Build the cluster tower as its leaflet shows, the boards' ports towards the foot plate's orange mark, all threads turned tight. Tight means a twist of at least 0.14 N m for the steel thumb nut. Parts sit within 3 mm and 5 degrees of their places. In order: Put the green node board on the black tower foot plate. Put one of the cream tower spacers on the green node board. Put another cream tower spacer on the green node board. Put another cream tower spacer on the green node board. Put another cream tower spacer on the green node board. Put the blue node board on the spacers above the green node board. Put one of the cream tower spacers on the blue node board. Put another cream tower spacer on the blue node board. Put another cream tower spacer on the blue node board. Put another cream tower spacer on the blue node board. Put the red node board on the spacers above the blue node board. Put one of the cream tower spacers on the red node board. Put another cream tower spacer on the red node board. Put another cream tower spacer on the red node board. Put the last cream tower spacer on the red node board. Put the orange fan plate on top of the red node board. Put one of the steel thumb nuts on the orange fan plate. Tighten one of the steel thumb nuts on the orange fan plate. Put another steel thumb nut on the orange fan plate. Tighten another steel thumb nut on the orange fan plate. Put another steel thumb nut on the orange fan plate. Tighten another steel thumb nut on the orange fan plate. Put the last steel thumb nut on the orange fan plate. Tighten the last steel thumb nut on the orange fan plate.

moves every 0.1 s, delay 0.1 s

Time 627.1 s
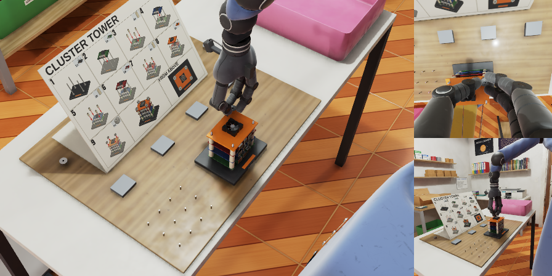C552 R518733462498600499581502558005t500486677i515512678m485513678e613599493

R500501500500549499500i500501501
R500501500500549500500e501509506
R500501499500549500500m500498500
R500501499500549500500i500502500
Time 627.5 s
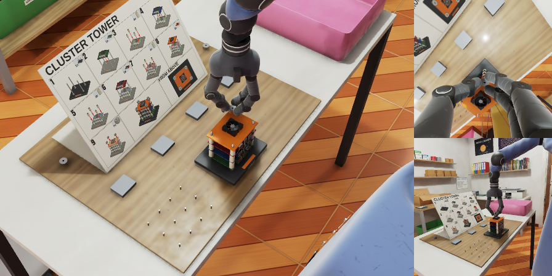C552 R518733463498600500600502491005t500486677i515512678m485513678e613602495

R500501500500549500500e500509505
R500501500500549500500
R500501499500549500500e500508505
R501501499500549499500t500502500i500501501
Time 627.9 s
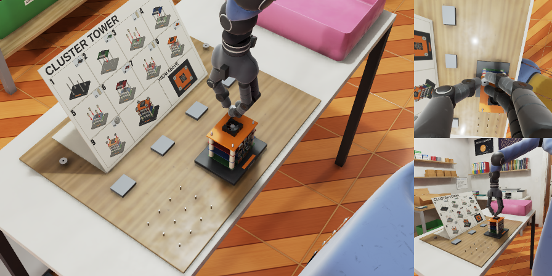C552 R518733463499600501569502428005t500486677i515513678m485513679e613605497

R501500499500549499500t500502499e500508505
R501501499500549500500
R501501499500549500500m500497499e502509506
R502500499500549500500
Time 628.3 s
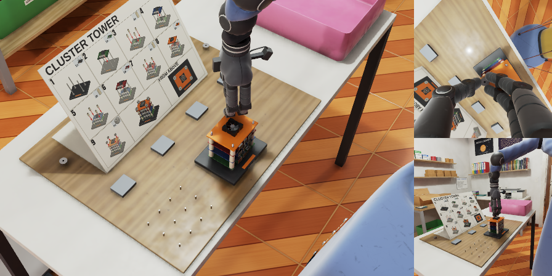C552 R519733463500600502505502400005t500486676i515514679m485513679e613608499

R501500498500549500500i500499500e500507504
R501501498500549500500
R501500498500549499500e500508505
R501500498499548499500m500497499
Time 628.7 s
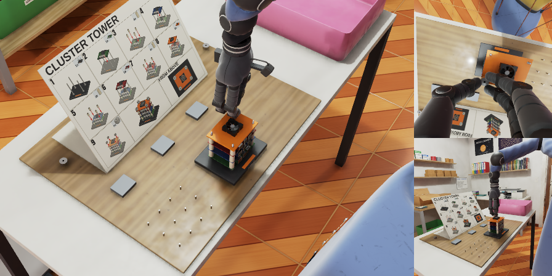C552 R519733463501600502439502421005t500486676i515514679m485513679e613610500

R501501497499549500500e502509505
R501500497500549500500i500499500
R501500497500549499500m500497499
R500500497500541499500i500498499e501508504
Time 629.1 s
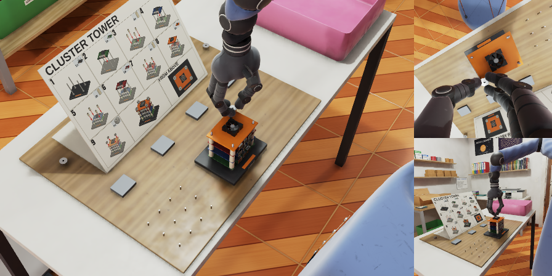C552 R520733463501600500402501480005t500486677i515513679m485513678e613613502

R500497498500527500500
R500495498500506500500
R500494499500482500500m500497498
R499495499501464500500t500501500m500498499e501494497
